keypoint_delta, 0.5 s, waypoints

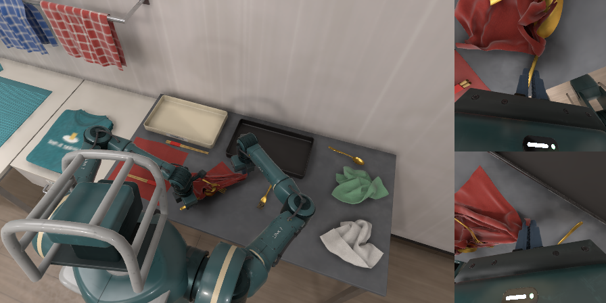R 47 1074 611, -1 100 -1, 94 1 34, 3. L -177 1088 487, 2 100 1, 48 0 -88, 8. Base. Camera 1122, -2 83 56, 100 3 0

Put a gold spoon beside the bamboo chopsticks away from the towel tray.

R506499502509500503500499500 L495501497495500502499501494 B499500500
